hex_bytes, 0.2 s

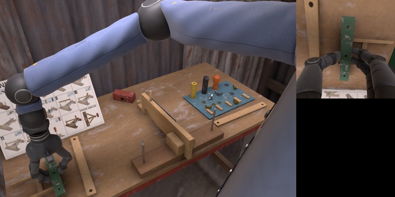R -359 738 572, -1 100 0, -87 -1 -50, 26, tips 0 -24 176, 15 25 178, -15 25 178. Base. Camera 1593, -2 59 81, 100 3 0

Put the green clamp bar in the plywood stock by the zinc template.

7FF7996977C1813800EC2800800800800800800800800800800800800
